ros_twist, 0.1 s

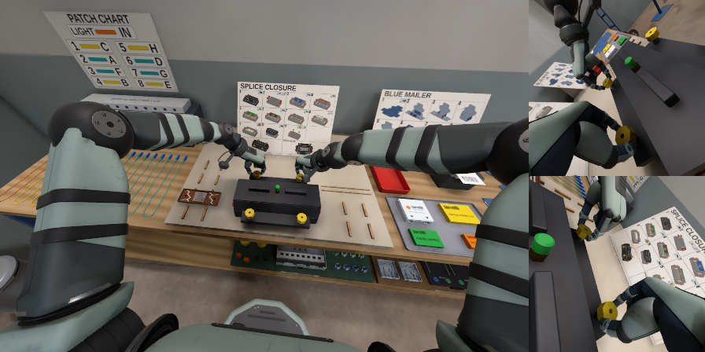R 563 -82 101, 0 0 -100, 86 52 0, 11, tips 14 24 104, 12 59 105, 6 38 52, -9 36 48. L 565 82 99, 1 0 -100, -19 98 0, 12, tips 16 -22 104, 12 -57 105, 6 -37 53, -9 -36 47. Base. Head 6 49. Camera 133 8 585, 65 7 -75, 10 -99 0

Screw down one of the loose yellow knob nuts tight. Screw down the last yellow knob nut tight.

right_twist: {linear: {x: -0.004, y: 0.001, z: 0.004}, angular: {x: 0.01, y: 0.02, z: -1.26}}
right_gripper: {position: 0.000}
right_thumb: {thumb_x: 0.000, thumb_y: 0.000, thumb_z: 0.000}
right_index: {index_x: 0.000, index_y: 0.000, index_z: 0.000}
right_middle: {middle_x: 0.000, middle_y: 0.000, middle_z: 0.000}
right_ring: {ring_x: 0.000, ring_y: 0.000, ring_z: 0.000}
left_twist: {linear: {x: 0.000, y: -0.003, z: -0.004}, angular: {x: -0.01, y: -0.01, z: -1.29}}
left_gripper: {position: 0.000}
left_thumb: {thumb_x: -0.003, thumb_y: 0.012, thumb_z: 0.004}
left_index: {index_x: 0.000, index_y: 0.000, index_z: 0.000}
left_middle: {middle_x: 0.000, middle_y: 0.000, middle_z: 0.000}
left_ring: {ring_x: 0.000, ring_y: 0.000, ring_z: 0.000}
cmd_vel: {linear: {x: 0.000, y: 0.000}, angular: {z: 0.00}}
head: {pan: 0.00, tilt: 0.00}
